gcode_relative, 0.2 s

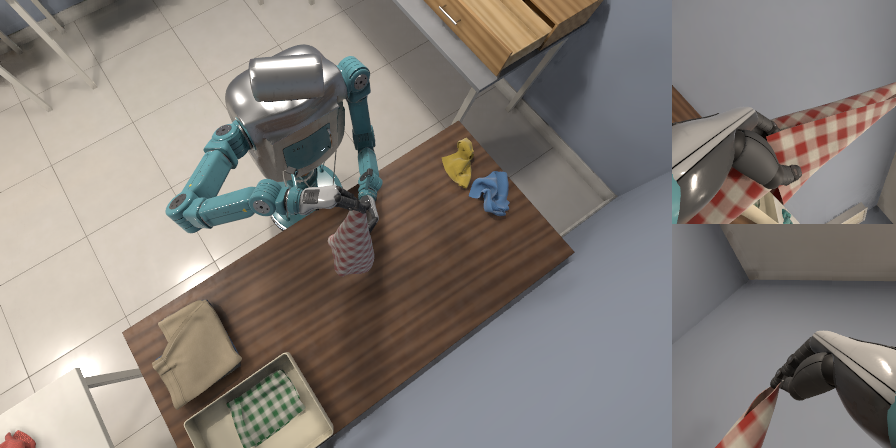R 542 -79 672, 56 66 -50, 38 33 87, 0, tips 10 49 121, 20 39 121, 4 52 128. L 500 -49 349, 9 -92 39, -100 -10 0, 28, tips 15 -25 124, 21 -68 126, 4 -69 126. Base. Camera 755 -288 1487, -24 16 -96, 55 83 0

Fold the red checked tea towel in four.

T2 G91 G1 X0.0 Y0.0 Z0.0 A0.0 B0.0 C0.0 S27.7
